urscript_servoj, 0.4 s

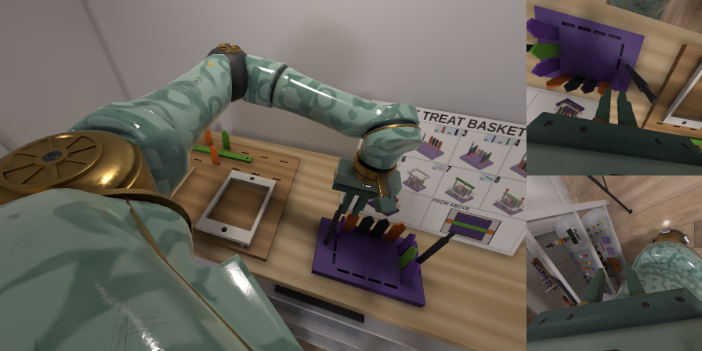R joints -2 46 -79 66 -99 -37 77, 147 -299 538, 54 37 -76, -69 -32 -65, 34. L joints 94 44 -96 111 -126 101 -108, 444 186 950, -1 1 -100, -58 81 2, 13. Torso joints 334. Base. Head 54 47. Camera 115 64 1370, 40 55 -73, 81 -59 0
servoj([-0.0328, 0.7963, -1.3833, 1.1477, -1.7255, -0.6407, 1.3510]) # right
rq_move(177) # right
servoj([1.6348, 0.7620, -1.6769, 1.9294, -2.2022, 1.7642, -1.8934]) # left
rq_move(225) # left
set_torso([0.334])
set_base([0.000, 0.000, 0.0000])
set_head([0.9384, 0.8155])

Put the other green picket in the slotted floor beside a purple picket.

servoj([-0.0340, 0.7966, -1.3815, 1.1504, -1.7228, -0.6392, 1.3456]) # right
servoj([1.8316, 0.8199, -1.6569, 1.9601, -2.1200, 1.9498, -1.9388]) # left
rq_move(216) # left
set_base([0.000, 0.000, 0.0001])
